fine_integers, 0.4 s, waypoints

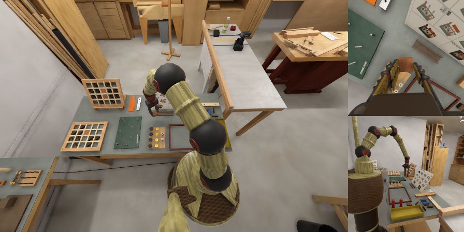R 607 224 1014, 1 1 -100, 41 -91 0, 44. Base. Camera 43 170 1891, 48 -11 -87, -22 -98 0
60711,22357,101389,-30648,-6558,-193,4405,0,0,0

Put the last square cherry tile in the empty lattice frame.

60810,22877,101182,-30714,-6580,-113,3468,1711,8263,-21
